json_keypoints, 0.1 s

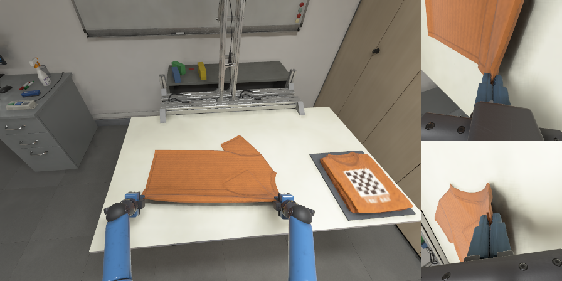R 559 -312 52, 67 0 -74, -74 0 -67, 6. L 567 324 53, 67 -1 -74, -74 0 -67, 5. Base. Head 0 45. Camera 112 0 892, 71 0 -71, 0 -100 0
{"right": {"points": [478.5, -312.3, 141.4, 568.5, -312.4, 61.0, 549.1, -312.5, 43.5]}, "left": {"points": [486.5, 325.1, 142.2, 557.2, 324.4, 44.5, 576.0, 324.4, 61.3]}, "base": [0.0, 0.0, 0.000], "head": [-0.001, 0.787]}

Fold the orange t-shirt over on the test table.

{"right": {"points": [459.5, -312.2, 131.0, 550.1, -312.4, 51.1, 529.8, -312.5, 32.8]}, "left": {"points": [467.7, 324.9, 131.9, 537.8, 324.4, 33.7, 557.7, 324.4, 51.5]}, "base": [-0.1, 0.0, 0.000]}
